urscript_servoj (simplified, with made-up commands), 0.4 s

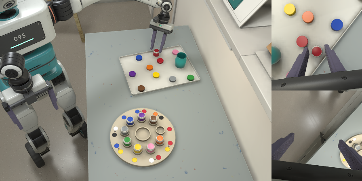R joints 116 25 -95 87 -67 97 -118, 466 -100 313, 0 0 -100, 0 100 0, 128. L joints 102 99 -121 57 -61 80 -114, 255 679 55, 14 -31 -94, -92 -40 0, 46. Torso joints 377. Camera 1108 -157 1123, -49 39 -78, 62 79 1
right: servoj([2.0181, 0.4357, -1.6544, 1.5127, -1.1717, 1.6992, -2.0548])
right: rq_move(0)
left: servoj([1.7757, 1.7233, -2.1194, 0.9935, -1.0689, 1.3958, -1.9885])
left: rq_move(164)
set_torso([0.377])

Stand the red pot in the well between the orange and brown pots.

right: servoj([2.0178, 0.4347, -1.6546, 1.5115, -1.1716, 1.6995, -2.0551])
left: servoj([1.7677, 1.7126, -2.1437, 0.9860, -1.0454, 1.3730, -1.9985])
